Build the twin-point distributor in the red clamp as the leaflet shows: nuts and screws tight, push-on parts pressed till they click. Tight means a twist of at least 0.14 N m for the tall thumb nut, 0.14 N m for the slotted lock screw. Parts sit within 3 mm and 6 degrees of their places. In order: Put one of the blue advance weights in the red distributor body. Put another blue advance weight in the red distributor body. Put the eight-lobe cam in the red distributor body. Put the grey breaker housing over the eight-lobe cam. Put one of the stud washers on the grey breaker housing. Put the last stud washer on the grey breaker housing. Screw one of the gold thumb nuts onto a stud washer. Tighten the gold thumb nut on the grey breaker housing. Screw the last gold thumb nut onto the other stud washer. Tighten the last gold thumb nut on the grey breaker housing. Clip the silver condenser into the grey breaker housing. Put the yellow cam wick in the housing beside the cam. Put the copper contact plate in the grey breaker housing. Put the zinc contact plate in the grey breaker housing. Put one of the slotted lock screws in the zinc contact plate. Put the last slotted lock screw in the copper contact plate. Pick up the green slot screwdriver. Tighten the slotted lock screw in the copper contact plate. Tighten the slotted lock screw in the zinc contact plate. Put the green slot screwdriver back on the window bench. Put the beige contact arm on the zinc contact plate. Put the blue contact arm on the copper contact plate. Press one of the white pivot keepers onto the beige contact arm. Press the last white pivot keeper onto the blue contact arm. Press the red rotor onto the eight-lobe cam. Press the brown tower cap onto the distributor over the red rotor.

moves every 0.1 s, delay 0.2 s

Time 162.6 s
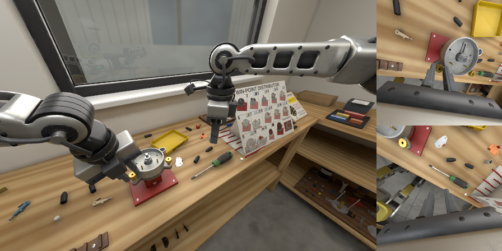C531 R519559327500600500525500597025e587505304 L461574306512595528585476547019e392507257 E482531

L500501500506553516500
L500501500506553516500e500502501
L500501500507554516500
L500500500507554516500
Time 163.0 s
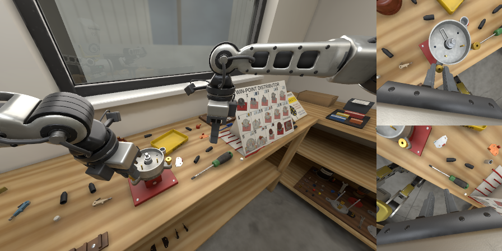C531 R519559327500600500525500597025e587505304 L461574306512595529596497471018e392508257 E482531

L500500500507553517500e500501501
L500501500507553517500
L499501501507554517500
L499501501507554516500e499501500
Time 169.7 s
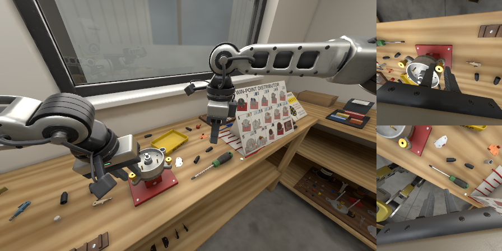C531 R519559327500600500525500597025e587505304 L461574306512595528406520474025e390513258 E482531

hold
hold
hold
L500500500501505501500
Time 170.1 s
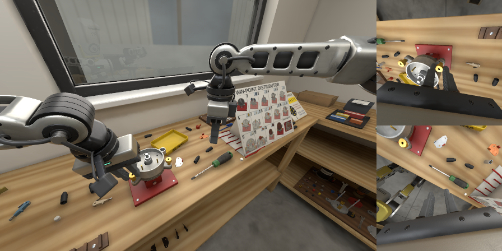C531 R519559327500600500525500597025e587505304 L461574306512595528406520473018e390513258 E482531

L500500500503520506500e501498500
L500500500505535510500
L501501500505542512500
L500501499505542512500
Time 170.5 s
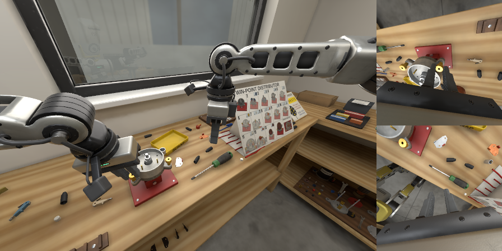C531 R519559327500600500525500597025e587505304 L460574306512595528401515491018e390513258 E482531

L500501500505542513500e500500500
L500501500505537511500
L500501501503522507500
hold
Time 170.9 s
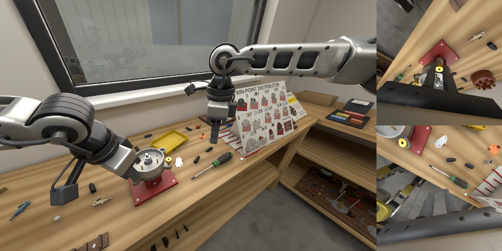C531 R519559327500600500525500597025e587505304 L461574306512595528413496549018e390513258 E482531

L500501500500502501500
hold
L500501500500501501510
L500501500500501501507
hold
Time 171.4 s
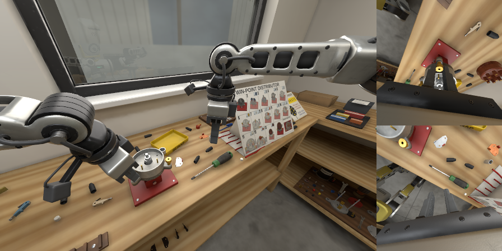C531 R519559327500600500525500597025e587505304 L461574306512595528420493559018e390513258 E482531

hold
L500499500500495498500
L500499500498480494500
L500500500496466490500
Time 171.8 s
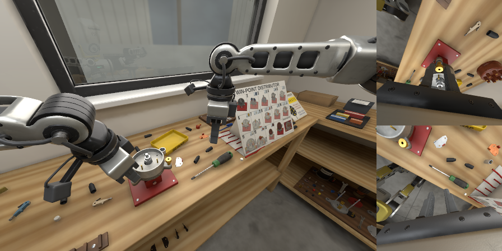C531 R519559327500600500525500597025e587505304 L461574306512595528420492560025e390513258 E482531

L500501500495460488500e500497499
L500500500495459487500
L500499500495458487500
L500500500495463489500
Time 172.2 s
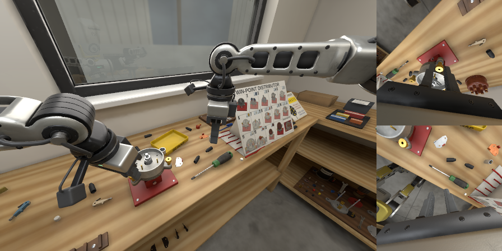C531 R519559327500600500525500597025e587505304 L461574306512595529403505523025e390513258 E482531

L500501500497479493500
L500500500499493497500
hold
L500500500500500501475
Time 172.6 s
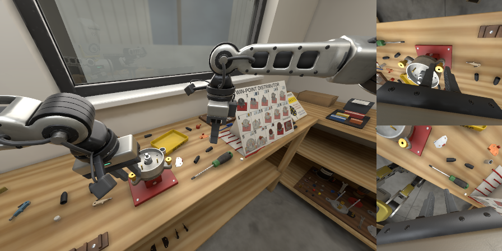C531 R519559327500600500525500597025e587505304 L461574306512595528406520474025e390513258 E482531

hold
hold
hold
L500500501501505501500
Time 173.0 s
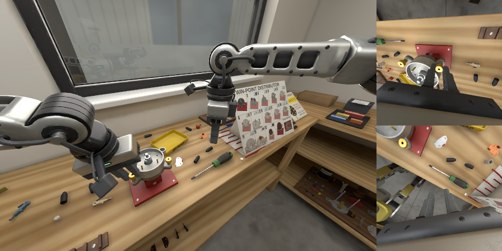C531 R519559327500600500525500597025e587505304 L461574306512595528406520473018e390513258 E482531

L500500501502520505500e500498499
L500500501504535510500
L500501500506542512500
L500501499506542512500
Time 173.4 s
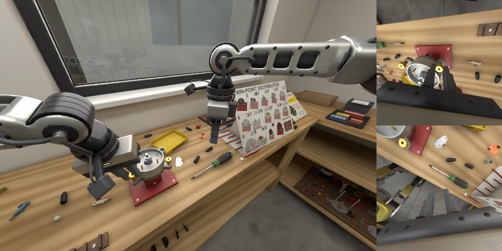C531 R519559327500600500525500597025e587505304 L460574306512595528403517484018e391512258 E482531

L500501500505543512500
L500501500504538511500e500500500
L500501500503522507500
hold
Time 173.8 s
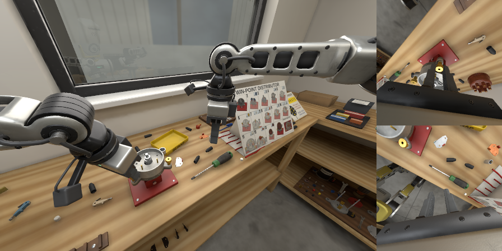C531 R519559327500600500525500597025e587505304 L461574306512595528410499543018e390513258 E482531

hold
L500501500500501501510
L500501500500501501507
R500500500500500500507 L500500501
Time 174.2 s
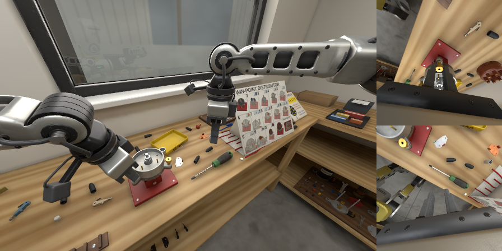C531 R519559327500600500525500597025e587505304 L461574306512595528420493559018e390513258 E482531

R502505510500497500500 L498491500500500500500
R504512523500493500500 L496479499499499500500
R506520535500490500500 L486477497497495501500
R507524543500487500500 L473484494494490501500
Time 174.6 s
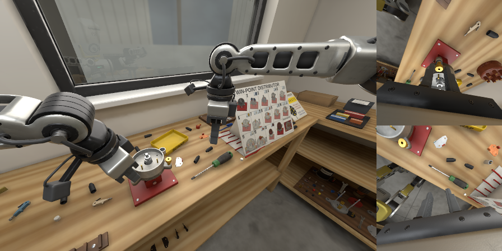C531 R519559329500600500524500597032e587505304 L460573306512595528420492560025e390512258 E482531

R508526548500486500500 L465490492491486501500
R508526549500486500500 L462492491490486501500
R509526549501485500500e483513513 L462492491490486501500e489497480
R509526548501485500500 L462492490491486502500
